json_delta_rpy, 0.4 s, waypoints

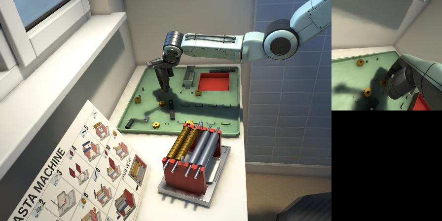R 712 375 65, -2 2 -100, 97 -24 -2, 8, tips 20 38 148, 21 76 150, 8 54 76, -13 51 67. Base. Camera -211 913 720, 70 -40 -59, -56 -82 -11

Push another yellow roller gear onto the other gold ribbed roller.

{"arm": {"position": {"x": -81.2, "y": 12.4, "z": 13.6}, "rotation": {"roll": 17.4, "pitch": 15.0, "yaw": -1.0}, "grip": 0.00, "thumb": {"thumb_x": 1.1, "thumb_y": 15.9, "thumb_z": -4.9}, "index": {"index_x": 2.4, "index_y": -16.1, "index_z": -5.0}, "middle": {"middle_x": 0.0, "middle_y": -0.8, "middle_z": 0.6}, "ring": {"ring_x": 0.0, "ring_y": -0.4, "ring_z": 0.2}}}
